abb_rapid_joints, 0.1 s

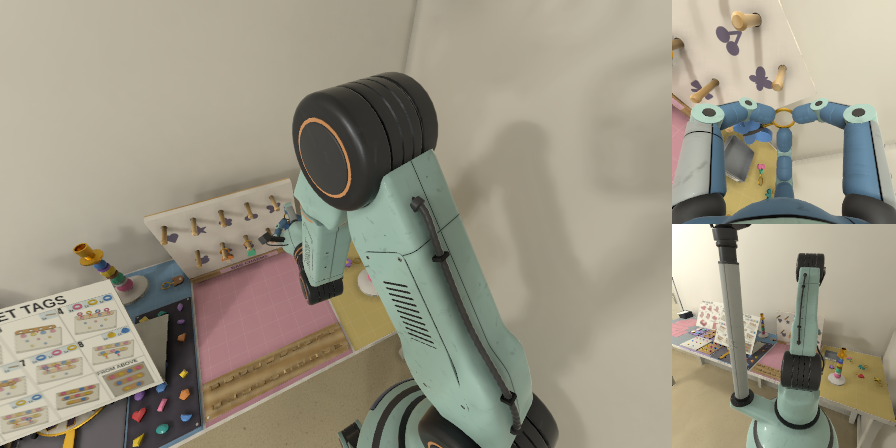R joints -17 30 139 18 -77 55, 544 87 1068, 99 -2 -13, 5 -85 52, 21, tips 0 -19 132, 16 9 132, -16 10 132. Torso joints 310. Base. Head -25 47. Camera 42 177 1562, 62 -29 -73, -42 -91 0
MoveAbsJ [-16.5,30.2,138.8,18.4,-77.0,55.0], vmax, fine, tool0;
g_MoveTo 21.2;
Set_thumb [0.0,-19.0,131.9];
Set_index [15.9,9.3,132.0];
Set_middle [-15.8,9.6,131.7];
Set_torso [309.6];
Set_base [0.0,0.0,0.0];
Set_head [-25.0,47.0];

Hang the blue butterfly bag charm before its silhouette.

MoveAbsJ [-18.1,36.1,135.5,17.8,-86.2,57.2], vmax, fine, tool0;
g_MoveTo 6.5;
Set_thumb [0.0,-16.0,130.3];
Set_index [11.6,6.8,129.2];
Set_middle [-11.3,8.1,129.5];
Set_base [0.0,0.2,0.0];
